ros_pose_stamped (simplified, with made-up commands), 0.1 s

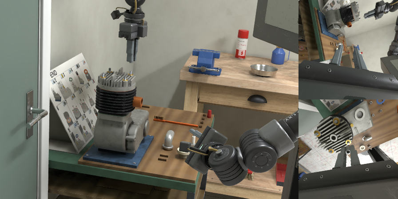R 582 -183 1159, -1 0 -100, -73 -68 0, 12. L 537 225 1031, 1 -100 -9, -53 -8 84, 30. Base. Camera 1110 1360 1542, -35 -89 -31, -94 34 8
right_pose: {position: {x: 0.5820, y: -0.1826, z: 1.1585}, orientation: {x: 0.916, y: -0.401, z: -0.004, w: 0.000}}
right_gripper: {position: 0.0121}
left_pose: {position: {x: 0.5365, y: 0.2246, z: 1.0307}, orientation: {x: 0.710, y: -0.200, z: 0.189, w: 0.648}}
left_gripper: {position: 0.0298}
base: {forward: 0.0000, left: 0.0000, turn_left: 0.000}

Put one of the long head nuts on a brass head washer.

right_pose: {position: {x: 0.5816, y: -0.1833, z: 1.1514}, orientation: {x: 0.916, y: -0.400, z: -0.003, w: -0.002}}
right_gripper: {position: 0.0000}
left_pose: {position: {x: 0.5365, y: 0.2245, z: 1.0308}, orientation: {x: 0.710, y: -0.200, z: 0.189, w: 0.648}}
base: {forward: 0.0000, left: -0.0001, turn_left: 0.000}
